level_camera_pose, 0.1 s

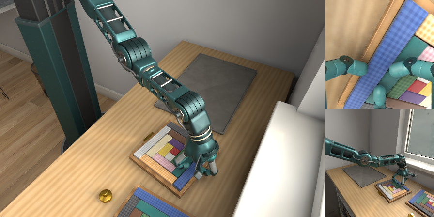R 99 690 441, -10 99 11, -74 -15 65, 34, tips 0 -28 137, 21 12 136, -21 12 136. Base. Camera 1473, 0 70 71, 100 0 0
R525672360490599511426485565034t500500500i500500500m500500500 B500500500

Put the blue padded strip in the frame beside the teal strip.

R525672360490599511426485565037t500499500i501501500m499501500
